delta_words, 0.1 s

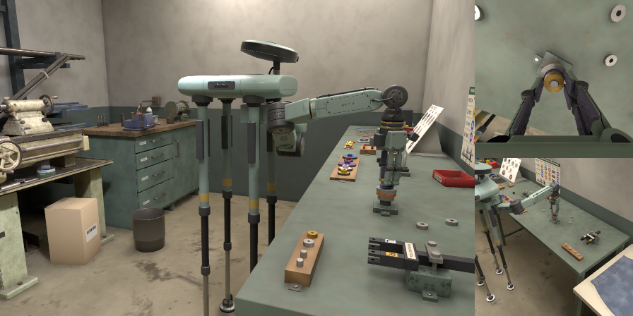R 461 275 1043, -1 100 0, 12 0 -99, 38. Base. Camera 1241, 0 20 98, 100 0 0

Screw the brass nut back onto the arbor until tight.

R down 1 tipaway 0 open 12
